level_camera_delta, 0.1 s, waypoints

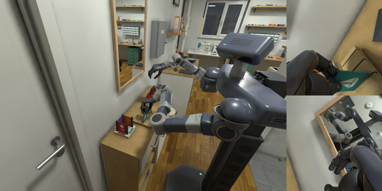R 93 401 1026, -37 90 21, -91 -31 -27, 28, tips 15 26 124, 24 69 125, 6 68 125, -10 40 66, -21 39 59. L 34 606 808, -22 91 -36, 89 4 -45, 0, tips 15 -39 125, 24 -54 125, 6 -53 126, -10 -40 65, -21 -39 58. Base. Camera 712, 2 49 87, 100 -3 0

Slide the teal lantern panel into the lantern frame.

R500499501500502499499t500500500i500500500m500500500r500500499l501499499 L456424496499500500500t500491498i499503499m500506497r500500496l501499497 B500501500
